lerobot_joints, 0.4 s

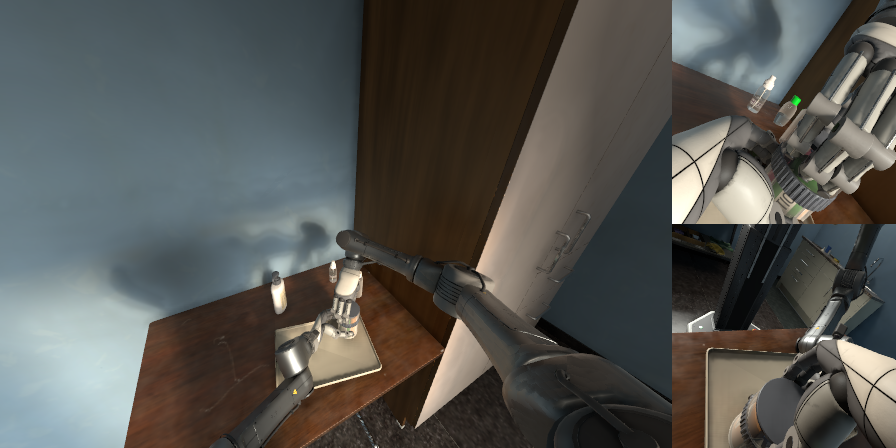R joints 53 42 -47 71 100 -99 -99, 629 -263 108, -1 -2 -100, -69 72 -1, 67, tips 12 10 134, 25 92 135, 7 93 135, -11 86 132. L joints 36 -4 -56 46 -19 7 124, 630 -257 45, -11 -93 -34, -99 11 0, 61, tips 12 -12 134, 25 -88 136, 7 -90 135, -11 -89 131. Torso joints 786. Base. Camera 143 -33 741, 82 -30 -49, -35 -94 0
{"right_j1.pos": 53.4, "right_j2.pos": 41.6, "right_j3.pos": -47.4, "right_j4.pos": 70.6, "right_j5.pos": 100.4, "right_j6.pos": -98.6, "right_j7.pos": -99.4, "right_grip.pos": 64, "right_thumb_x.pos": 11.9, "right_thumb_y.pos": 9.8, "right_thumb_z.pos": 133.8, "right_index_x.pos": 25.0, "right_index_y.pos": 92.2, "right_index_z.pos": 135.3, "right_middle_x.pos": 6.7, "right_middle_y.pos": 93.1, "right_middle_z.pos": 135.0, "right_ring_x.pos": -11.4, "right_ring_y.pos": 86.4, "right_ring_z.pos": 131.5, "left_j1.pos": 35.6, "left_j2.pos": -3.6, "left_j3.pos": -56.5, "left_j4.pos": 46.2, "left_j5.pos": -19.0, "left_j6.pos": 7.3, "left_j7.pos": 124.5, "left_grip.pos": 59, "left_thumb_x.pos": 12.3, "left_thumb_y.pos": -11.9, "left_thumb_z.pos": 133.9, "left_index_x.pos": 24.9, "left_index_y.pos": -88.3, "left_index_z.pos": 135.5, "left_middle_x.pos": 6.6, "left_middle_y.pos": -89.9, "left_middle_z.pos": 135.2, "left_ring_x.pos": -11.3, "left_ring_y.pos": -88.5, "left_ring_z.pos": 131.0, "t1.pos": 785.6, "forward.pos": 0.0, "left.pos": 0.0, "turn_left.pos": 0.0}

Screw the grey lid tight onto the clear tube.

{"right_j1.pos": 42.9, "right_j2.pos": 49.0, "right_j3.pos": -40.9, "right_j4.pos": 86.4, "right_j5.pos": 96.0, "right_j6.pos": -77.1, "right_j7.pos": -63.6, "right_grip.pos": 49, "right_thumb_x.pos": 11.9, "right_thumb_y.pos": 40.7, "right_thumb_z.pos": 128.8, "right_index_x.pos": 24.0, "right_index_y.pos": 76.2, "right_index_z.pos": 134.3, "right_middle_x.pos": 6.7, "right_middle_y.pos": 80.9, "right_middle_z.pos": 133.5, "right_ring_x.pos": -10.9, "right_ring_y.pos": 83.4, "right_ring_z.pos": 131.0, "left_j1.pos": 35.6, "left_j2.pos": -3.5, "left_j3.pos": -56.5, "left_j4.pos": 46.4, "left_j5.pos": -19.0, "left_j6.pos": 7.1, "left_j7.pos": 124.6, "left_grip.pos": 44, "left_thumb_x.pos": 15.3, "left_thumb_y.pos": -51.0, "left_thumb_z.pos": 124.9, "left_index_x.pos": 23.3, "left_index_y.pos": -68.2, "left_index_z.pos": 132.5, "left_middle_x.pos": 6.5, "left_middle_y.pos": -74.6, "left_middle_z.pos": 132.3, "left_ring_x.pos": -11.2, "left_ring_y.pos": -82.5, "left_ring_z.pos": 130.3, "t1.pos": 785.6, "forward.pos": -0.1, "left.pos": 0.0, "turn_left.pos": 0.0}
